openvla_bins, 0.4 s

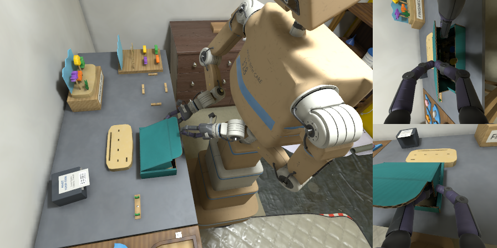R -105 -1 1038, -85 50 17, -27 -69 67, 0, tips 0 -7 146, 0 8 146. L -13 36 918, -86 6 50, 47 47 75, 0, tips 0 7 145, 0 -7 146. Base. Camera 926, 7 -60 -80

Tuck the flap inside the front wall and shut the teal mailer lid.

140 119 128 128 128 128 31 128 116 129 128 139 129 121 131 130 128 128 128 0 128 125 126 128 133 125 128 128 128
